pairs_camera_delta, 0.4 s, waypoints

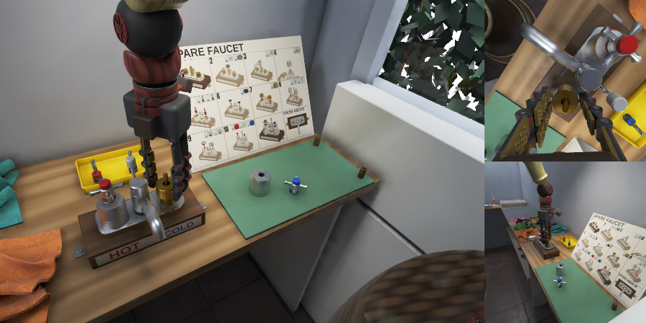R -145 38 548, -9 78 63, -94 -26 19, 45. Camera 1350, 9 -78 -62

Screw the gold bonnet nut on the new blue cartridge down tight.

position x=+0 y=+0 z=+0 rotation rx=+0.5 ry=-4.8 rz=-4.2 grip=-13
